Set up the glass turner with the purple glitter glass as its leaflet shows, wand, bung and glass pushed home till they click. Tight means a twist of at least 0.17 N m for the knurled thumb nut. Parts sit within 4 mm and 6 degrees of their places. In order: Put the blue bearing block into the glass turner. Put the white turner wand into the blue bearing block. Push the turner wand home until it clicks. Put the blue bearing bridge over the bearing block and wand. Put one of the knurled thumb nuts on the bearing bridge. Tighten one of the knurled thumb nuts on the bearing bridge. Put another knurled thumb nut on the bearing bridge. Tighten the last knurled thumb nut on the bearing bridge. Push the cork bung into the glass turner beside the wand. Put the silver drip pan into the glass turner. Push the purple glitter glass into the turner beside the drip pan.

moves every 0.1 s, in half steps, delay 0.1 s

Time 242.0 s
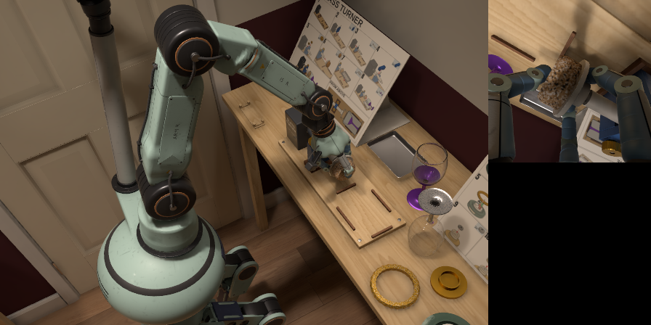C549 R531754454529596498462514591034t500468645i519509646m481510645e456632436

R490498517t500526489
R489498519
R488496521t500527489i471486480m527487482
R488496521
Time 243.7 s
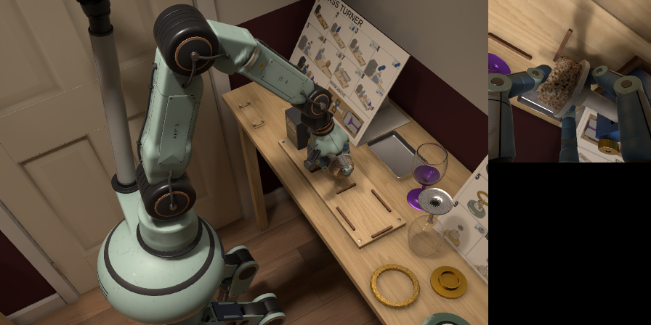C549 R530754455529596498462514591033t500469645i519510645m481510645e456632436

Rt500523491m528484481
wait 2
Rt500512496i484490491m515491492
Rt500500499i499500500m501500500
Rt500498500i502501500m498501500
Rt500496500i503502500m497502500
R498500499t500490500i514509500m487508500
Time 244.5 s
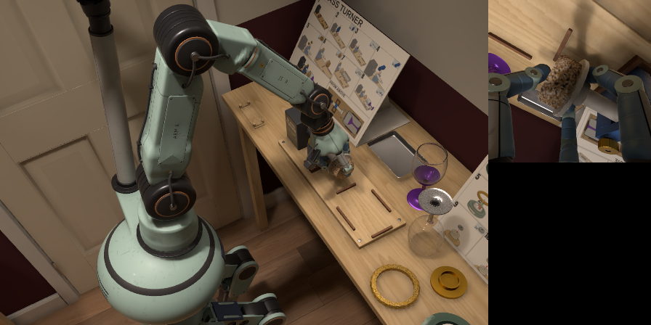C549 R530754455529596498462514591039t500465646i521511646m478511645e456632436

Rt500489501i516510500m485510501
Rt500495501i512508500m489508501
Rt500502501i505503500
Ri500501500m499501500
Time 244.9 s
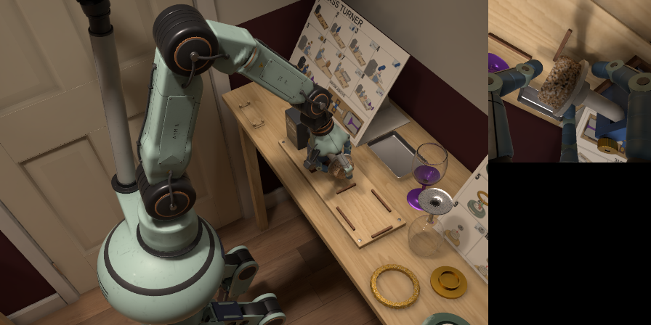C549 R530754455529596498462514591066t500457646i535520646m466520646e455632436

hold
hold
hold
R496482498
R491460496
